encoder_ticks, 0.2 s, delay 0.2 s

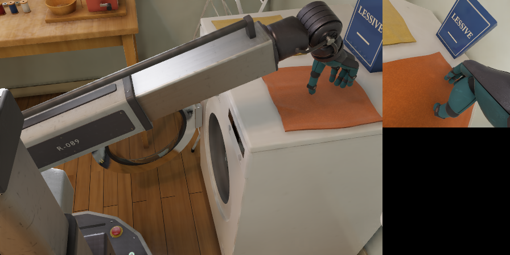R joints 86 106 248 11 -71 -18, 156 -794 889, 0 0 -100, 38 -93 0, 60, tips 15 10 122, 21 85 123, 4 85 123, -12 86 119, -27 86 105. Torso joints 384. Camera -432 -366 1414, 69 -11 -72, -17 -99 -2
3023,3259,248,2175,1236,1842,60,15,10,122,21,85,123,4,85,123,-12,86,119,-27,86,105,384

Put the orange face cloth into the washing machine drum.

3024,3237,243,2180,1256,1832,61,15,10,122,21,86,123,4,85,123,-12,85,119,-28,86,105,384
